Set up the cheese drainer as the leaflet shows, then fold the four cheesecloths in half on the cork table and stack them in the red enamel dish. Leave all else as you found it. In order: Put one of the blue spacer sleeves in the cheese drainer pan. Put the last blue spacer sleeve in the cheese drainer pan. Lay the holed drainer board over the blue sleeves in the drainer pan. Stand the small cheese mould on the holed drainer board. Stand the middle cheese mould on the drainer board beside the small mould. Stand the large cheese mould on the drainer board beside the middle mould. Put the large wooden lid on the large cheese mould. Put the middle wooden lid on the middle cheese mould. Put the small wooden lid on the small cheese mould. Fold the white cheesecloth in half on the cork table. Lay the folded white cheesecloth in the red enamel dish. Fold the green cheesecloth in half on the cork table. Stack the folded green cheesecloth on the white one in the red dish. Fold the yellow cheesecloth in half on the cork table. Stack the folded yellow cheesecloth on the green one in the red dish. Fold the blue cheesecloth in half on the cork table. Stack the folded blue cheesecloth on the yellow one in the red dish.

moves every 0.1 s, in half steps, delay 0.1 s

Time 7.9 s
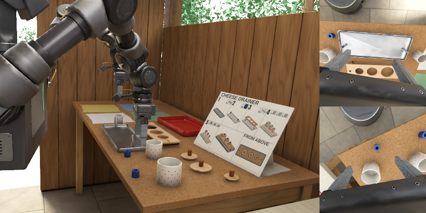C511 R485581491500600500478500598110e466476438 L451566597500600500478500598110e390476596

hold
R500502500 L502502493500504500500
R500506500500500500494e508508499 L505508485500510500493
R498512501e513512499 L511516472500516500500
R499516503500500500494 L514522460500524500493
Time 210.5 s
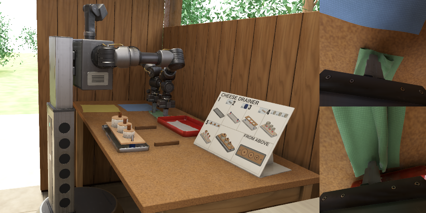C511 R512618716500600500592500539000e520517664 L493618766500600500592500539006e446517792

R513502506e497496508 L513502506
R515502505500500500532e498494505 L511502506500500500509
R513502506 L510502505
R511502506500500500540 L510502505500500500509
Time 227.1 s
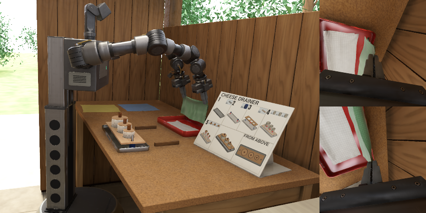C511 R567576658530594517582466545002e492497615 L540576705530594517582466545002e492488742

hold
hold
hold
hold
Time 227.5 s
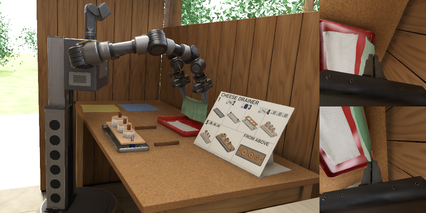C511 R567576658530594517582466545002e492497616 L540576706530594516582466545002e491488743

hold
hold
hold
hold
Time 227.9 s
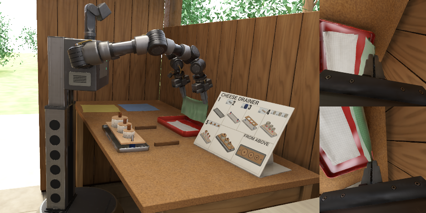C511 R567576658530594517582466546002e492497616 L540576706530594516582466545002e491488743

hold
hold
hold
hold
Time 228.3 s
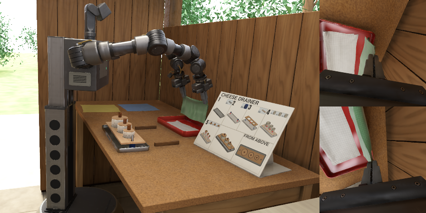C511 R567576658530594517582466546002e492497616 L540576706530594516582466545002e491488743

hold
hold
hold
R500506500 L500506500
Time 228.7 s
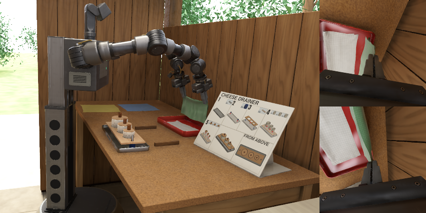C511 R567576658530594517582466546002e492497616 L540576706530594516582466545002e491488743

R502512499 L502512499
R502522499 L503522501
R502528499 L503528501
R502534499 L502534499
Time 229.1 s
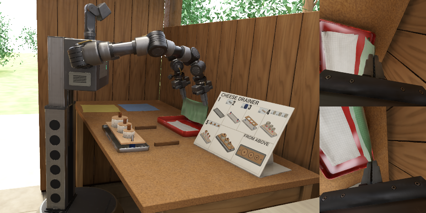C511 R567579658530594517582466546002e493498616 L541579706530594516582466545002e492489742

R501536497 L501534497
R495536493498502501500 L493534494
R487532490 L486532491499500503500
R476528488497500503500 L478528487498500505500
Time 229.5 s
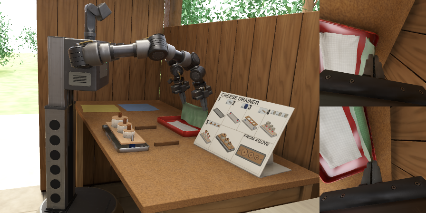C511 R567587658529594516583466545002e493503616 L540587705530594516582466546002e493494742

R473524485498500505500 L473524485498500505500
R470522484498500507500 L470524484498500505500
R470524484497500508500 L470522484496500506500
R470524484496500506500 L470524484497500508500
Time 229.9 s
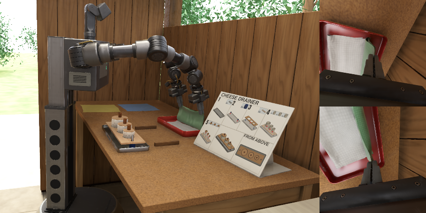C511 R561592655526595515584470546002e494504612 L535592702526595515583470546002e494498741

R471524486496500506500 L471524486497500508500
R473524485497500508500 L473524485497502508500
R473526485497500508500 L473524485496502506500e502510499
R473528485497500508500 L473528485496500506500
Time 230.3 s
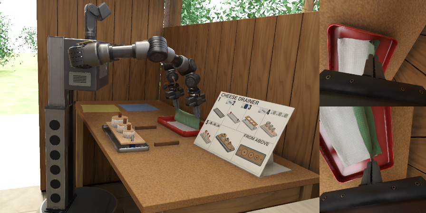C511 R556596652522597512585475547002e494505609 L530596700522597513585475547002e495501741

R473528485496500506500 L475528486496500506500
R475528486496500506500 L475528486497500508500
R475528486497500508500 L475528486497500508500
R475530486497500508500 L475530486495500509500
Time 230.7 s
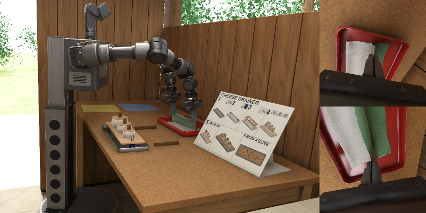C511 R550603649517598509586480547002e494507607 L524603696517598510586480547002e496504740

R476528488497500508500 L476528488494500507500
R476530488497500508500 L476530488496500506500
R476528488495500509500 L476528488497500508500
R478526487496500506500 L478526487497500508500
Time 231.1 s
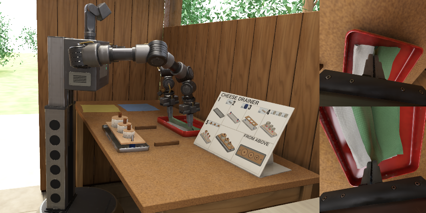C511 R545609646512599507587486548002e494509606 L519609694512599507587486548002e496509740

R481520490496500506500 L483520489496500506500
R486516492 L486516492497500503500
R490512495497500503500 L490512495497500503500
L495506498499500503500
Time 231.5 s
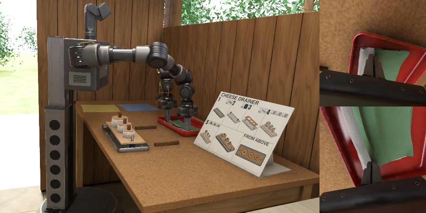C511 R542613644509600505587490548002e494512606 L516613692508600505587490548002e496513740

hold
hold
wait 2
R498502501500500500512 L498502501500500500512
R497504499500500500516 L497504499500500500516
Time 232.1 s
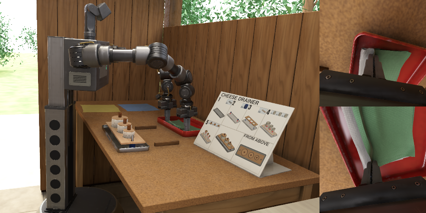C511 R542613644508600504587491548002e495512607 L515613691508600504587491548002e496514740

R494502496 L495504498
R494500496500500500518 L494500496500500500509
R494496496 L492496497
R492494497500500500504 L492494497500500500504
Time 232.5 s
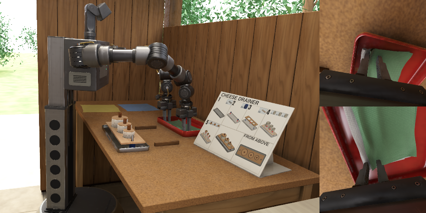C511 R541614643508600504587491548020e495512606 L515614691508600504587491548020e497514739

R495488498 L495490498
R497484499500500500506 L497482499500500500506e499482496
R500476500 L500474500
R500468500500500500506 L500468500500500500506
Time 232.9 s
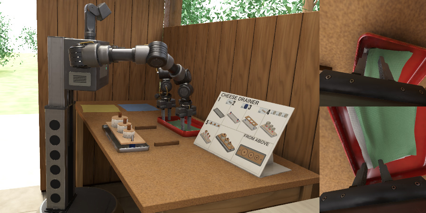C511 R540612643508600504587491548030e494510604 L514612691508600504587491548030e496513739

R503456501 L503458503
R506448504 L505448502
R509440505 L508440503
R509436505 L506436504
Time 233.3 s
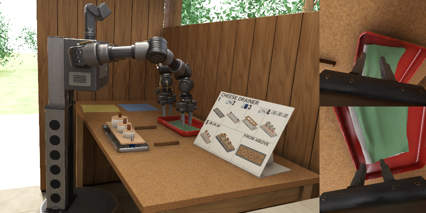C511 R541603643508600504587491548036e493505604 L514603691508600504587491548036e496507740

R503438503 L506438504
R501442502500500500503 L501444504500500500503e491456504
R500454500 L500454500e491460499
R499464498 L499464498e490462497
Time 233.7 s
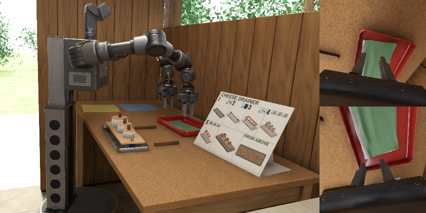C511 R542591644508600504587491548036e492497604 L515591692508600504587491548036e494498742

R500476500 L499476498e491468495
R500486500 L500486500e493476494
hold
R500498500 L500498500
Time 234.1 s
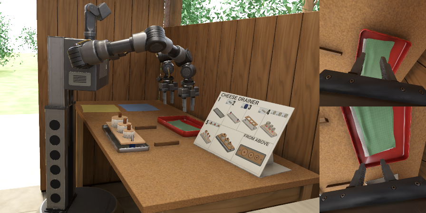C511 R542585644508600504587491548039e491493604 L515585691508600504587491548039e493491742

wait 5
L499500498
hold
hold
hold
B497500500
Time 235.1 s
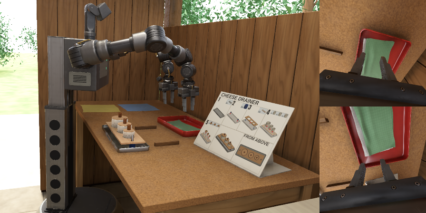C511 R542585644508600504587491548039e491493604 L515585691508600504587491548039e492491741

B487500500
B473500500
L492494501 B461500500
B450500501
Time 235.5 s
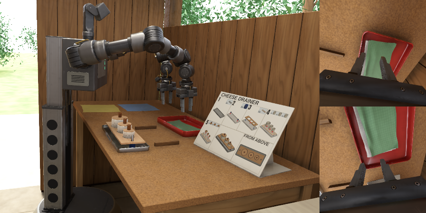C511 R537586644507600504587492548039e485493604 L511586691507600504587492548039e487491741

B444500501
B441500501
B442500500
B445500500
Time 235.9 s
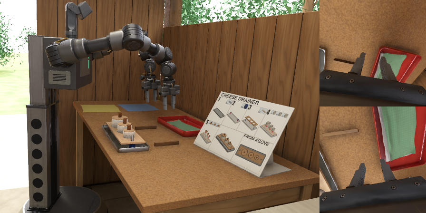C511 R511585644508600504587491548039e462493604 L485585692508600504587491548039e463491742

B453500501
B464500501
B477500500
R506504500501500502500 B490500500
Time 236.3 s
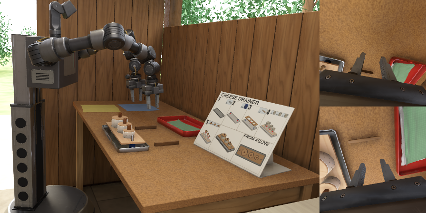C511 R491585645509600504587491548039e441493605 L464585692508600504587491548039e442491742

B498500506
B500500515
B499500526
R496496506 B498500536
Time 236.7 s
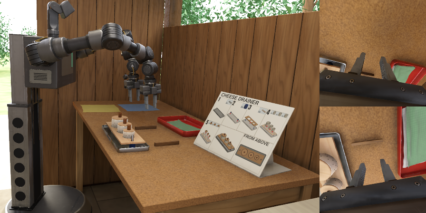C511 R489585646508600505586491549039e440493607 L462585694508600504586491550039e438491744

B497500545
R500500504 L499500503 B497500554
B496500561
L501500502 B496500568
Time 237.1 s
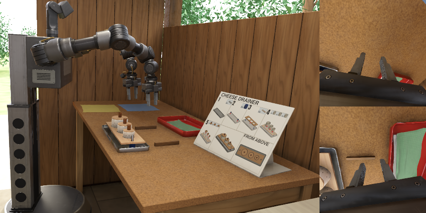C511 R491585670507600506579491561039e447493622 L457585712507600505579491561039e427491758

L497498503 B496500573
R497498503 B495500576
B495500579
B495500579
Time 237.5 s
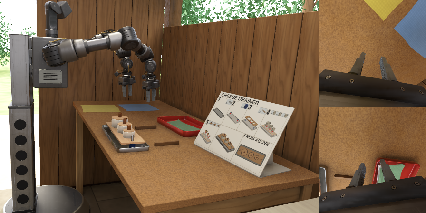C511 R487585705505600507563491577039e454493649 L445585740506600507563491577039e405491778

B495500578
B495500575
B496500572
B496500567
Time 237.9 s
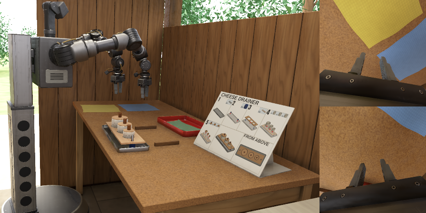C511 R474585741504600508544491590039e455493679 L425585764504600508543491590039e377491792

B496500560
B497500550
R500498496 B497500543
L503500497 B498500532
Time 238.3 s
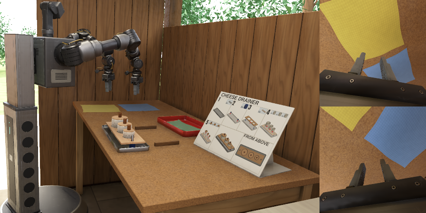C511 R458585766502600508526491596039e451493702 L405585780503600508526491596039e354491799

R503500497 B499500523
B499500512
R503502497 L504500499
hold
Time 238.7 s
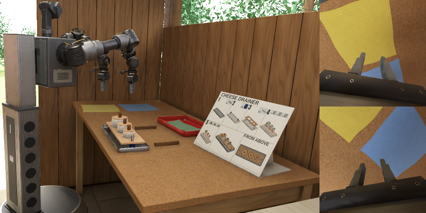C511 R451585775502600509519491598039e449493711 L397585785502600509519491598039e344491800

R501498497
hold
L498500501
L498500501
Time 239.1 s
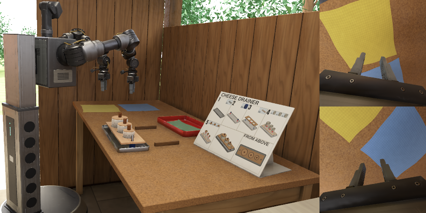C511 R451585775501600509519491598039e449493710 L398585785502600509519491598039e344491800

R500500500
hold
hold
hold
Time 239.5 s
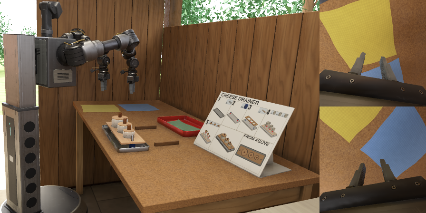C511 R451585775502600509519491598039e449493710 L397585785502600509519491598039e344491800

R485502495500506500500 L492502501500506500500
R469504486498512501500 L484504504498512501500
R449506479498520501500 L474506506498520501500
R432508475498528501500 L467508509498526501500
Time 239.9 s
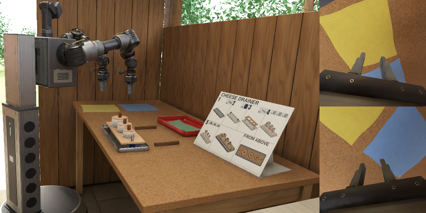C511 R447586773502600508525492597039e449493710 L396586786502600508524492597039e343491801

R419512469499532503500 L459512512499530503500
R411514466497536503500 L455512511497534503500
R408514463497538503500 L455512511497536503500
R406512464496538501500 L455512511496536501500
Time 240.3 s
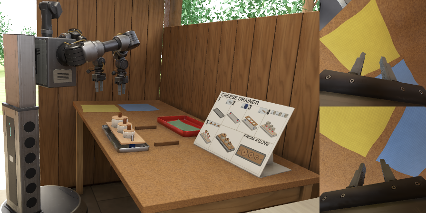C511 R430588767502600506547494588039e450494710 L387588788502600506545494589039e337491805

R406512464496536501500 L453514512496536501500
R406514464497536503497 L453514512497536503497e466494518
R406514464497538503500 L453512512499536503500e466496518
R408514463497538503500 L457510510499536503500e464500518
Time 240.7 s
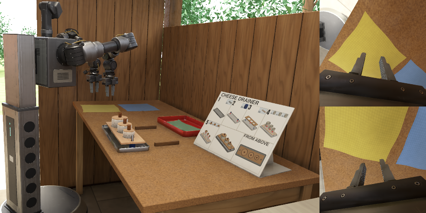C511 R411591759502600504568496573036e447497714 L378591790502600503567496574036e329491810

R406514464497538503500 L455512511497536503500e464504518
R407514466497538503500 L453514512497536503500e465500516
R409514465496536501500e453510538 L451514513496536501500e462504517
R408518463496534501500e441498540 L452516510496534501500
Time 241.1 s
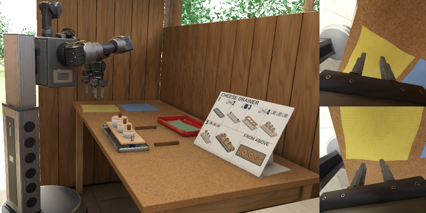C511 R395594753501600502583498555036e440500720 L370593792501600502582498558036e322491814

R422524466498526501500e443498535 L452524510498528501500
R440530472499514503500e461516526 L455532507498520501500
R460530479499506503500e473524519 L465534505
R475524486 L477526502501502502500
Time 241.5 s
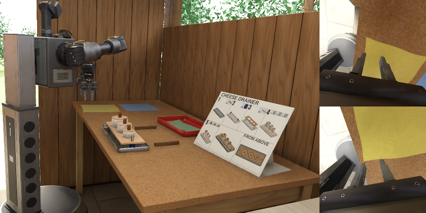C511 R377599746500600500592500539036e429502728 L359599794500600500592500539036e315494817

R488514492 L489516500
hold
R499500498
hold
hold
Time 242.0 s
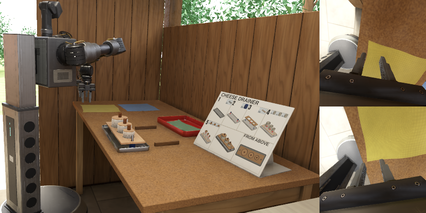C511 R375602744500600500592500539036e427504729 L357602794500600500592500539036e314497819

R500516500 L501516502
R498534501500500500497 L500534504500500500497e497536510
R498552501500500500497 L500552506
R499560503 L500560506
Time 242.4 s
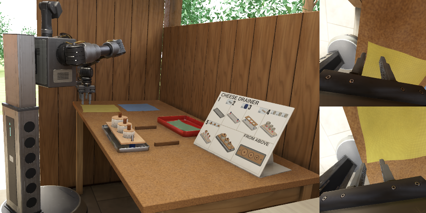C511 R375606744500600500592500539036e427507730 L357606795500600500592500539036e314500819

R500554500 L501554504e501554508
R500540500 L500540500e496554506
R499524498 L499526498
R499516498 L499516498
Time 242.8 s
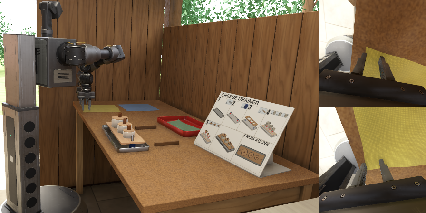C511 R375616745500600500592500539033e426516731 L357616796499600500592501539033e314511821

R500508500 L500508500
R500508500 L500508500
R500506500
R500506500500500500497 L502504499500500500497
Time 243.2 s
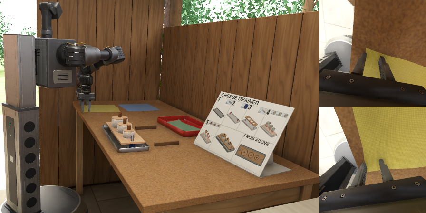C511 R375618744500600500592500539033e426518731 L357618796500600500592500539033e314514821

R503506501
R504506500500500500494 L504506500500500500495
R505506502 L505506502
R505506502500500500497 L505504502500500500496
